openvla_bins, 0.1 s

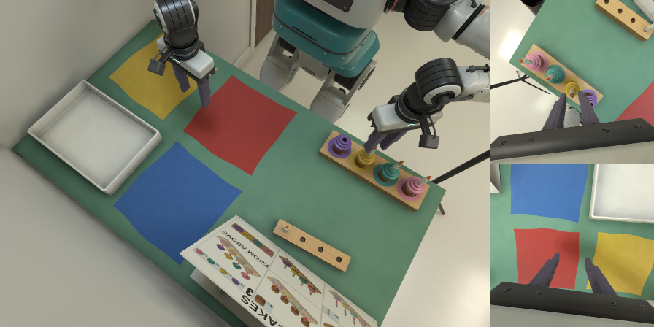R -131 -183 796, -1 36 93, -77 -60 23, 64. L 329 -45 757, 0 37 93, -98 16 -7, 30. Base. Camera 1590, 0 -37 -93

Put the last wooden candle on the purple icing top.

128 128 128 128 128 128 127 123 129 119 128 128 128 60 128 128 128
